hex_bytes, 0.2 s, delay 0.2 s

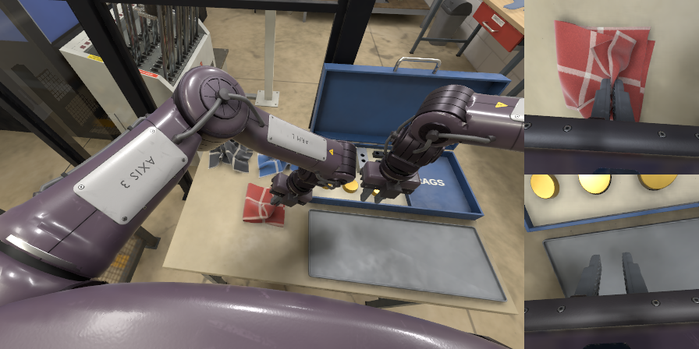R 289 514 275, 0 100 0, 98 0 -18, 26. L 41 613 315, -42 91 7, 89 42 -16, 3. Base. Head 7 56. Camera 646, 0 83 56, 100 0 0

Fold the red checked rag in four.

800800800800800800C46800800800800800800FFF800800800800800
